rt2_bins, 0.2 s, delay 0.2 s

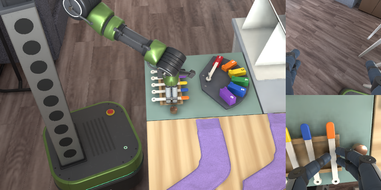R 305 -387 804, -1 -3 -100, -34 -94 3, 8, tips 0 -13 145, 12 12 147, -12 12 147. L 311 420 991, 69 13 -71, 18 -98 0, 126, tips 0 75 145, 12 -74 147, -12 -74 147. Base. Camera -58 -1256 1780, 20 67 -71, 93 -35 -7

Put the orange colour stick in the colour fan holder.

0 149 134 145 128 128 148 255 128 128 128 128 127 127 128 127 127 128 128 128 128 128 128 0 128 128 128 128 128 128 128 128 128 128 128 128
